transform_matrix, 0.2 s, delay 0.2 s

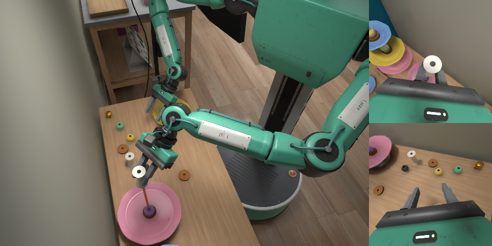R 432 -405 117, 71 -9 -70, -12 -99 1, 60. L 746 -149 326, 71 -8 -70, -11 -99 0, 23. Base. Camera 956 170 1051, -48 -37 -79, -62 79 1
right matrix: 0.698 -0.119 0.706 0.432 -0.076 -0.993 -0.092 -0.405 0.712 0.011 -0.702 0.117; gripper: 0.060
left matrix: 0.695 -0.114 0.710 0.746 -0.078 -0.993 -0.084 -0.149 0.715 0.003 -0.699 0.326; gripper: 0.023
base: 0.000 0.000 0.000

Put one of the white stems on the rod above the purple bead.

right matrix: 0.698 -0.119 0.706 0.432 -0.076 -0.993 -0.092 -0.405 0.712 0.011 -0.702 0.118
left matrix: 0.695 -0.115 0.710 0.746 -0.078 -0.993 -0.084 -0.149 0.715 0.003 -0.699 0.318; gripper: 0.000
